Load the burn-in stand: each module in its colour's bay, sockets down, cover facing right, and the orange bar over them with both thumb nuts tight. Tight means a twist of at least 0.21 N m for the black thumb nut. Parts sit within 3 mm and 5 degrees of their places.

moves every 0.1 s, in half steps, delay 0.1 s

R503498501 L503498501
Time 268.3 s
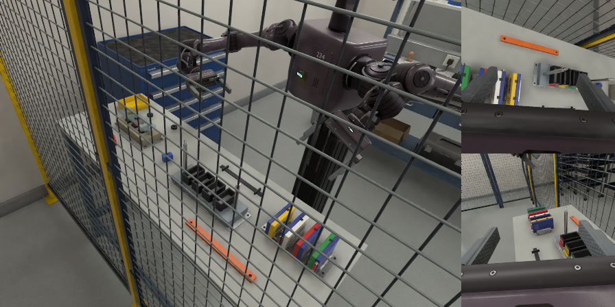C539 R498629494557512419418504443110e512618611 L564620399435573479433459562110e681582424

R503494501 L501494502
R503486501e498488496 L501486502e496486497
R502474504e499472498 L503474501e499472498
R502460504e499462498 L504460503e498462496
R504452503e498458496 L504450503e495460494
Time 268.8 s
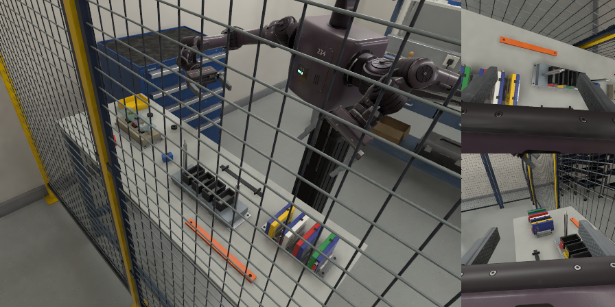C539 R498624494557512419418505443110e512615612 L564615399435573479433459562110e681579424

R503446501e496456497 L501446502e495458494
R501454502e496460497 L501456502e495462494
R501462502e498464496 L501462502e497464495
R503462501e498462496 L501460502e498462496
R503458501e499460498 L503458501e498460496
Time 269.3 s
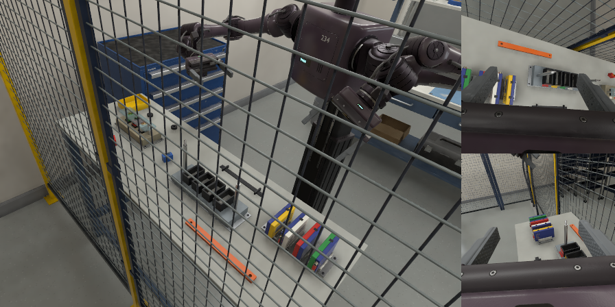C539 R498612494557512419418505443110e511604612 L563603399435573479433459562110e681568424

R502458504e499460498 L504460503e498460496
R502460504e498460496 L504460503e498458496
R503456501e498458496 L501456502e496456497
R503460501e498460496 L501458502e496458497
R501458502e498460496 L503458501e498460496
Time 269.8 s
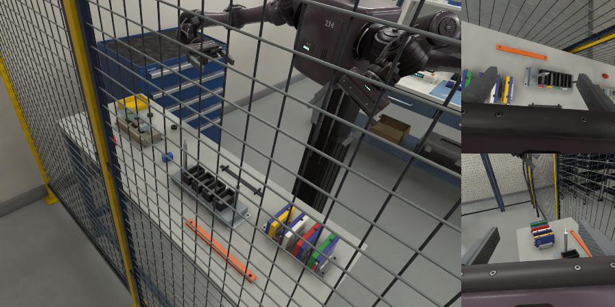C539 R498600494557512419418504443110e511592612 L563591399435573479433459562110e681557424

R501458502e498460496 L503458501e498460496
R504464503e499462498 L503464501e499460498
R504476503e499468498 L504476503e500464500
Re498482496 L502488504e499480498
hold
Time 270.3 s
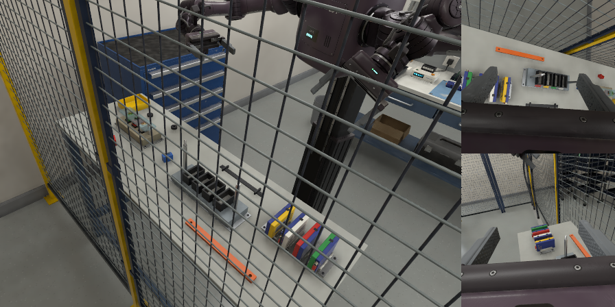C539 R498592494557512419418504443110e512582612 L564583399435573479433459562110e681546424

hold
hold
L503498501
hold
B499494508
B496483523
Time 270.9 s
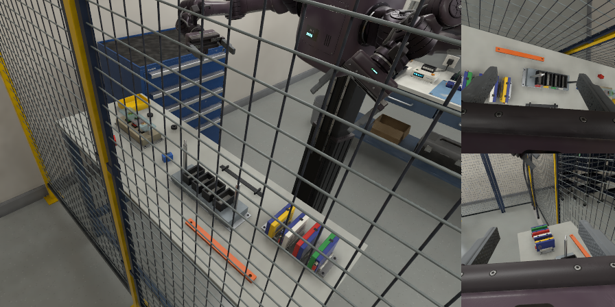C539 R498592494557512419418504443110e512581612 L564583399435573479433459562110e681545424

B493470539
B492460552
B491453561
B490450565
B491451565
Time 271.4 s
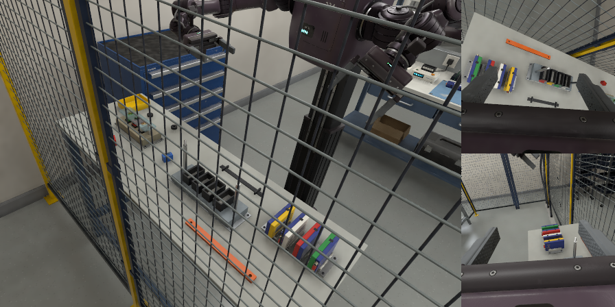C539 R499592494569512429428504431110e494581612 L579583410439573469424459551110e691545453

B492455560
B493463549
B495474535
B497486519
hold
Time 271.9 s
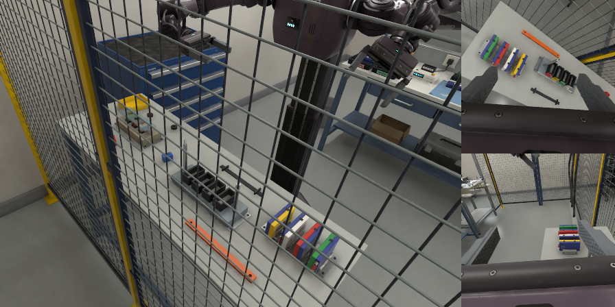C539 R499592493582512444444505418110e470581607 L594582428447573457415459535110e696545492

hold
hold
hold
hold
hold
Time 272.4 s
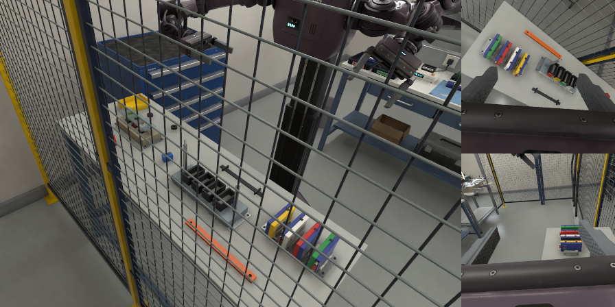C539 R501592492583513445444505417110e470581607 L596583427447573457415459534110e696545494

L489528496496504497460
L480564483491506496460
L474584475490508494460
L470592471487510493500
L468596471487510493500
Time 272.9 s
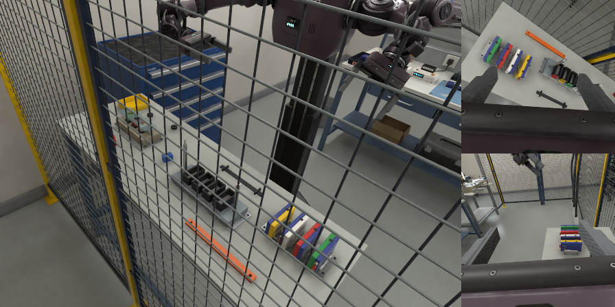C539 R500592493583512445444504417110e469581607 L591594425448573456416464539110e694544489

L469596473487510493460
L467594474486510494460
L467594474486510494467
L469596473487510493500
L469596473487510493500
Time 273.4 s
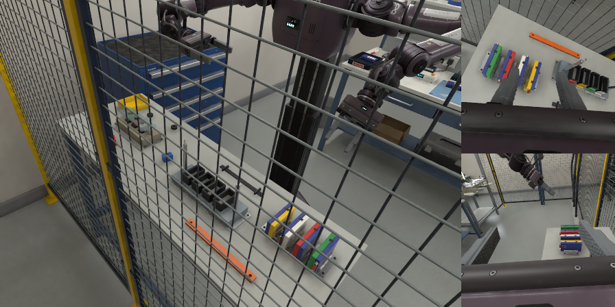C539 R500592493583512445444504417110e470581607 L582621416448571452418475551044e687550474

L469596473487510491500
L470598475487510491500
L474598479486512494500
L481600485486512494500
L489602492487510493500e455554473
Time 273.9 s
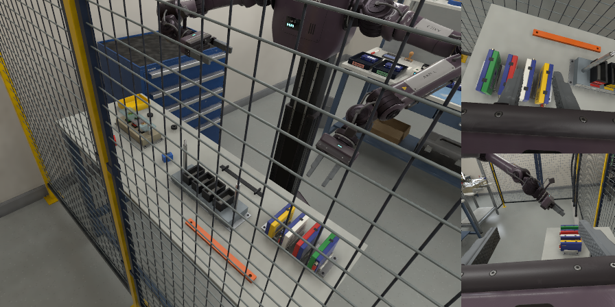C539 R500592492583512445444505417110e470581607 L573648408449569449422488562039e676564461

L494602496487510493500
L497590499488510495500
L502574504491508496500
L503540501494504496500
hold
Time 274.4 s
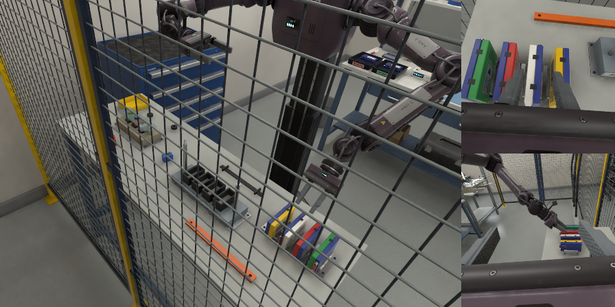C539 R500592492583512445444505417110e470581607 L572674406448567447428499569039e666578456

hold
L502498504
L500504500
L496524496
L490544489
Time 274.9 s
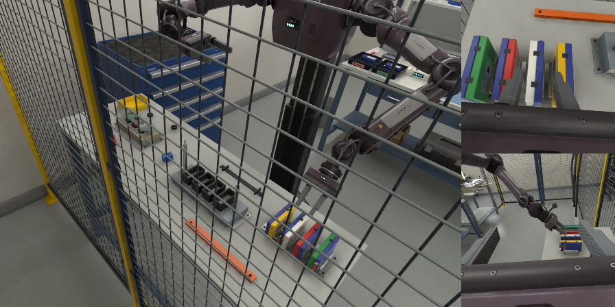C539 R500592493583512445444504417110e470581607 L572676406448567447428500570039e665579456

L487554488
L489554487498498501500
L494546492
L499534498
L500522500500500500500
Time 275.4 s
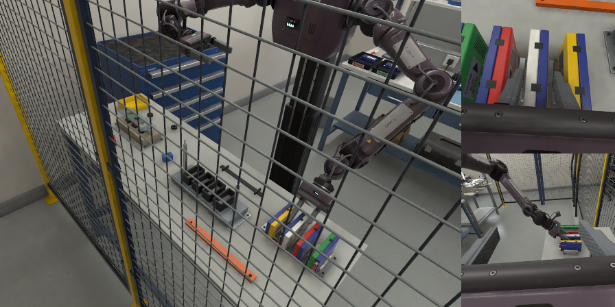C539 R500592492583512445444505417110e470581607 L569690403449567446428500569039e656589456

L501514502
hold
L501502502
L501500502500500500476
hold
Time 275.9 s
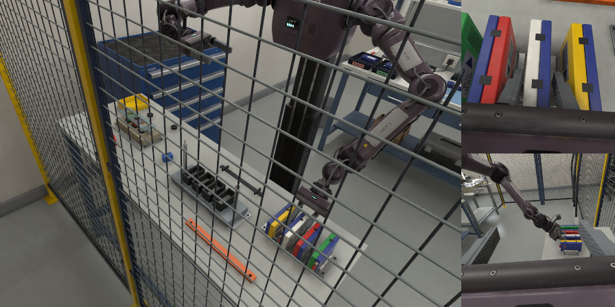C539 R500592493583512445444505417110e470581607 L569694402449567446428500569039e654591456

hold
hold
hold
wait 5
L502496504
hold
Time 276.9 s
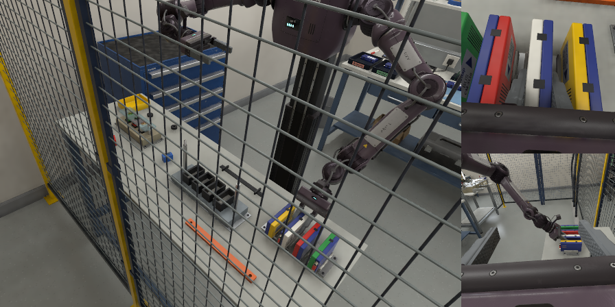C539 R500592493583512445444505417110e470581607 L569694402449567446428500569028e654591456

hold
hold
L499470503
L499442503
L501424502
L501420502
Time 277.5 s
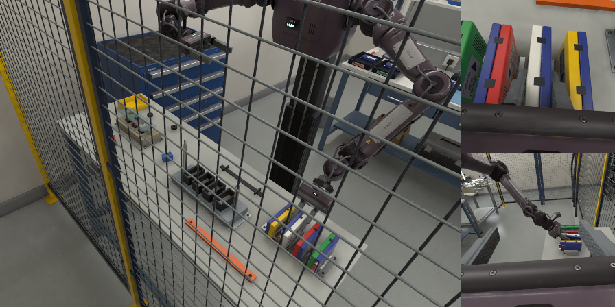C539 R500592492583512445444505417110e470581607 L569688403449567446428500569029e657587456

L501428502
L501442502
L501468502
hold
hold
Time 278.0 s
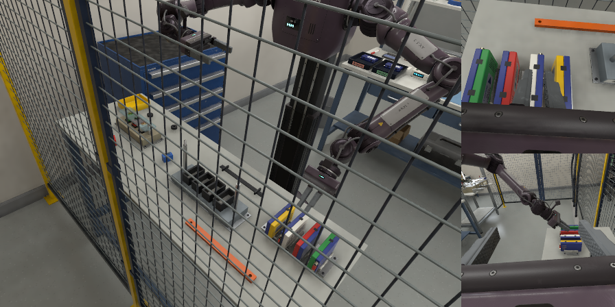C539 R500592493583512445444504417110e470581607 L569672403449567446428500569015e664578456

hold
L501498502500500500524
hold
hold
hold
hold
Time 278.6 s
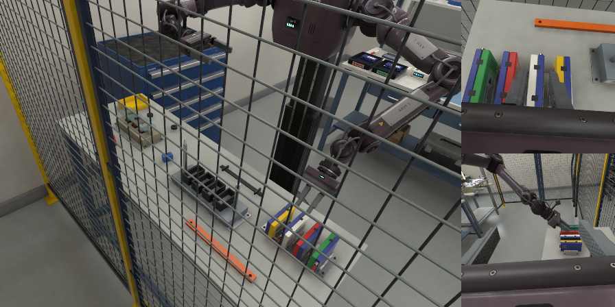C539 R500592493583512445444504417110e470581607 L569672403449567446428500569036e664578456

hold
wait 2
L502528504
L502556504
L502568504e463536494
L501566502
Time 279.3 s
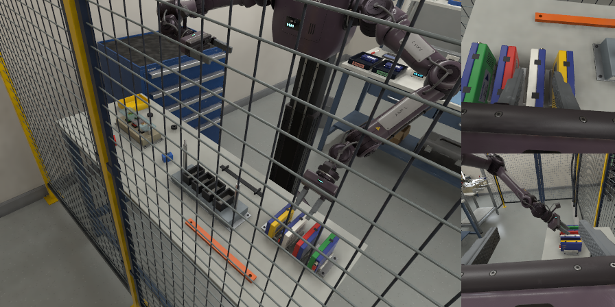C539 R500592493583512445444504417110e470581607 L569678403449567446428500569039e662582456

L501556502
L503546505
L502530504
L501518502
L501508502
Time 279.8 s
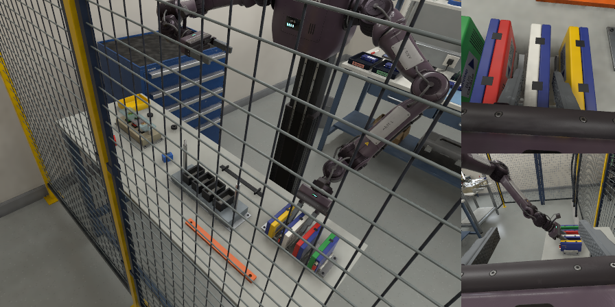C539 R500592493583512445444504417110e470581607 L569693403448567446428500569039e655590456

hold
hold
L501498502500500500476
hold
hold
hold
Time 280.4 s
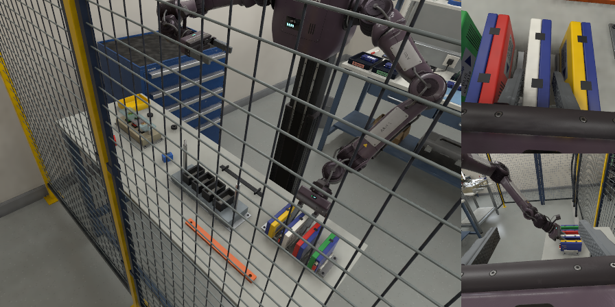C539 R500592493583512445444505417110e470581607 L569694403449567446428500569039e654590456

hold
L499498503
hold
hold
L499472503
L499444503
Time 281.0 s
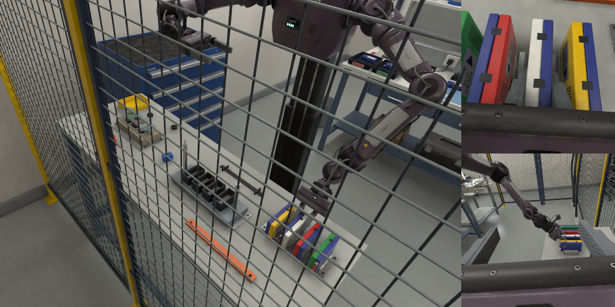C539 R500592492583512445444505417110e470581607 L569694403449567446428500569028e654590456

L498422501
L503418501
L501424502
L501440502
L501466502
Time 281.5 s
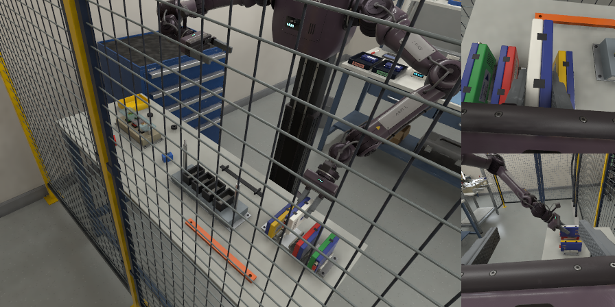C539 R500592493583512445444504417110e470581607 L569674403449567446428500569028e663580455

L500488500
hold
hold
L497492517509492504500
L491488531521482510500
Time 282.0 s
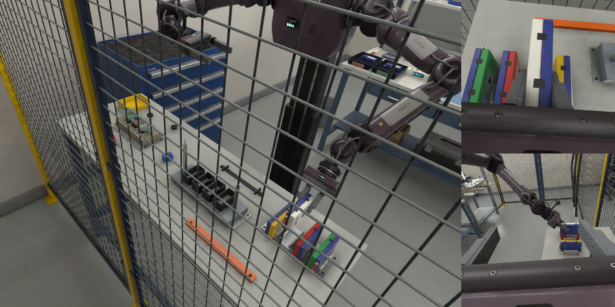C539 R500592492583512445444505417110e470581607 L569672403449567447427499569028e664578455

L488486539524478512500
L485484541526478512500
L486484543526478512500
L485484541527478513500
L487486540527478513500
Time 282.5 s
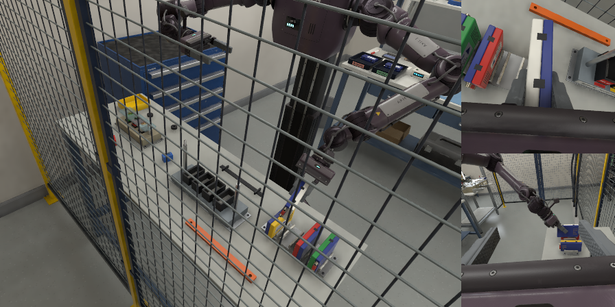C539 R500592493583512445444505417110e470581607 L565668414451574454416476549028e665577456

L487486540526478512500
L486486543528478511500
L486484543529478512500
L485484541527476513500
L485486541526476512500
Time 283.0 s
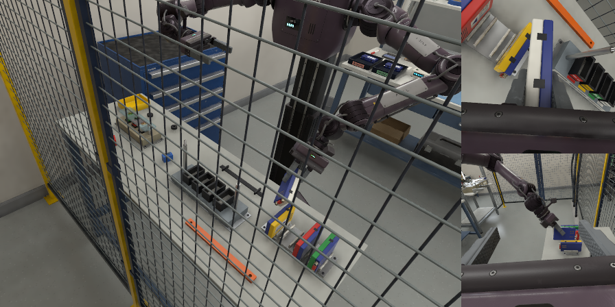C539 R500592493583512445444505417110e470581607 L561665425451579463413456521028e665577456

L483484542526478512500
L482484540526478512500
L481486538525476514500
L481486538525474514500
L480486537524474512500e486506494
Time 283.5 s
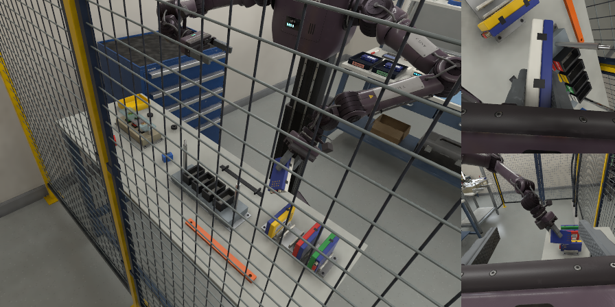C539 R500592493583512445444505417110e470581607 L555661435449581472418444488028e664578455

L478488536522476513500
L475488535522476513500
L477490534522474513500
L474490533521472514500
L474490533521472514500
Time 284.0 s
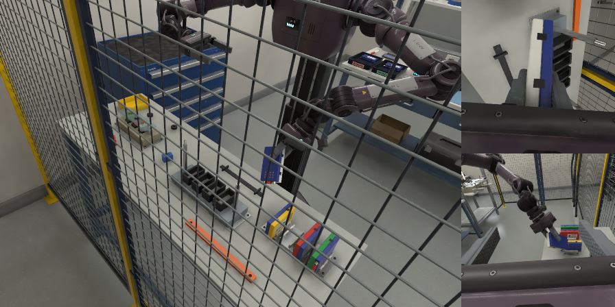C539 R500592493583512445444505417110e470581607 L548659445445580477432441456028e661580455

L473490531520472513500
L471490528520472513500
L470492529520472513500
L470492529518470513500
L469492527518470513500
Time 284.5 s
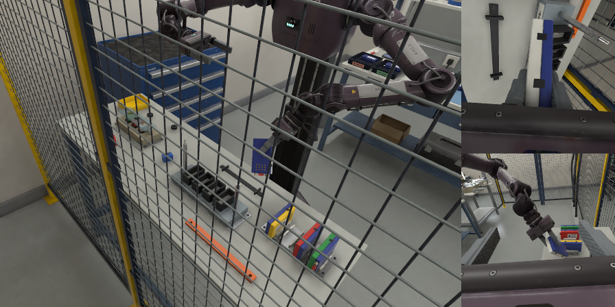C539 R500592493583512445444505417110e470581607 L540657452442578477456445429028e657587455

L471494526518470513500
L470496524515470513500
L467496523515470513500
L466496521515468513500e463532507
L465496520515468513500e462532508
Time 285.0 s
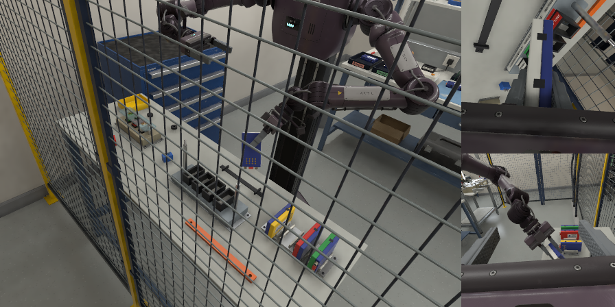C539 R500592493583512445444504417110e470581607 L530656459440575471486455412028e650595457

L465496520515468513500e460536513
L466498521514468511500e460536518
L466498521514468511500e458534519
L466498521515468513500
L467500519514468511500
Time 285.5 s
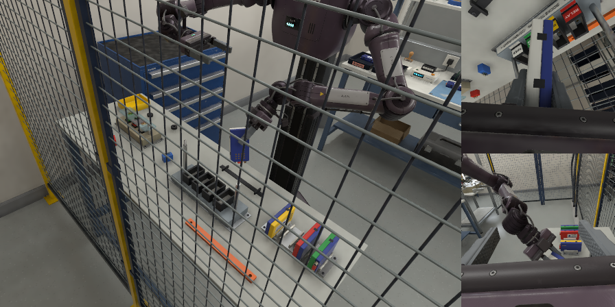C539 R500592493583512445444504417110e470581607 L520656464443573463519468407028e639605460

L467498519514468511500
L465498520515468513500
L464500518515468513500
L462500514513468512500
L458500510513468512500
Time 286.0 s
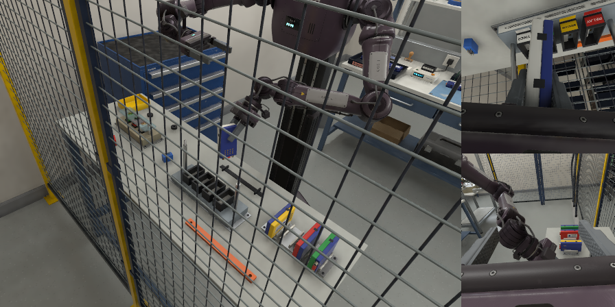C539 R500592493583512445444505417110e470581607 L509657469447573457550485415028e626612466

L449504501514468511500
L438508488514470511500
L429514466511478508500
L428518445504488504500
L438518439
